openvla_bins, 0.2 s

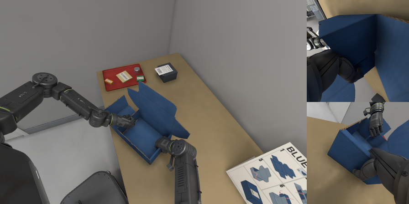R 38 247 710, -2 58 81, -75 -54 37, 5, tips 13 31 102, 18 48 104, 4 49 103, -10 50 101, -23 50 92. L -113 94 782, 51 -32 80, -71 -69 17, 0, tips 14 -28 92, 17 -40 90, 6 -38 52, -8 -36 47, -18 -35 43. Base. Camera 1571, 2 -58 -81

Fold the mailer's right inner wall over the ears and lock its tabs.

127 130 131 128 128 128 0 128 130 127 128 128 128 128 128 128 128 128 128 128 128 128 128 128 128 128 128 128 0 128 128 128 128 128 128 128 128 128 128 128 128 128 128 128 128 128 128
